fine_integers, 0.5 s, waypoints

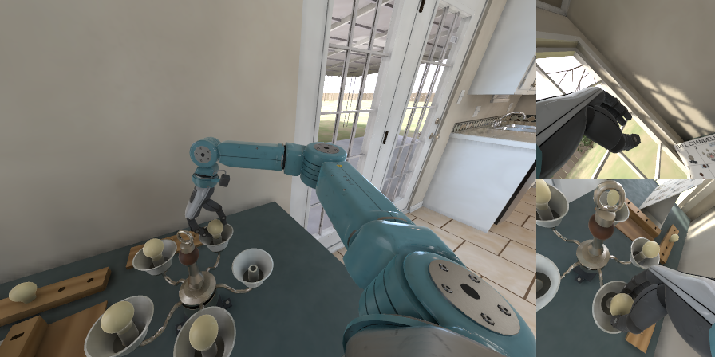R 528 -321 191, -22 -37 -90, 48 77 -43, 35, tips 14 21 124, 22 71 125, 4 71 125. L 534 472 700, 57 0 -82, -82 0 -57, 30, tips 16 -24 124, 21 -69 125, 4 -69 125. Base. Head -54 25. Camera 162 -75 538, 53 -74 -42, -81 -58 0
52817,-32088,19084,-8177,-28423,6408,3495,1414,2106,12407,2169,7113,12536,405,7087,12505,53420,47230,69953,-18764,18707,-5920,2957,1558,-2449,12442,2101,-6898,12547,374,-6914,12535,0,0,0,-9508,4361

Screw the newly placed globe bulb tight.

52908,-32250,19050,-20678,-18694,4125,2046,1669,4052,11935,2071,5720,12163,431,6518,12312,53443,47229,69938,-18766,18705,-5918,2955,1556,-2461,12442,2099,-6904,12545,377,-6920,12532,-1,14,1,-9503,4362
